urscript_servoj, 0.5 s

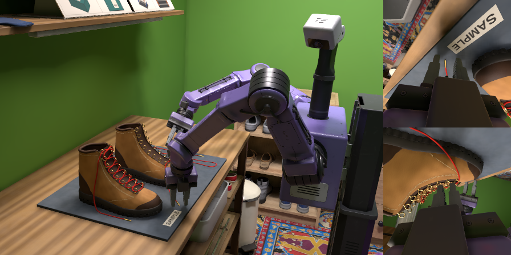R joints 120 30 54 90 2 -43 93, 558 21 124, 7 81 -58, -91 -19 -37, 12. L joints 164 29 2 125 -18 -42 147, 431 258 36, 11 -19 -97, 86 52 -1, 30. Torso joints 600. Base. Camera 58 1267 671, 30 -89 -34, -94 -33 4
servoj([2.0866, 0.5230, 0.9496, 1.5722, 0.0327, -0.7558, 1.6180]) # right
rq_move(222) # right
servoj([2.8629, 0.5071, 0.0311, 2.1821, -0.3100, -0.7346, 2.5699]) # left
rq_move(173) # left
set_torso([0.600])
set_base([0.000, 0.000, 0.0000])

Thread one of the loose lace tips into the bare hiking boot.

servoj([2.0865, 0.5215, 0.9492, 1.5729, 0.0316, -0.7537, 1.6176]) # right
servoj([2.7296, 0.1441, 0.1062, 2.0244, -0.0298, -0.8499, 2.7676]) # left
set_base([0.000, 0.000, -0.0002])
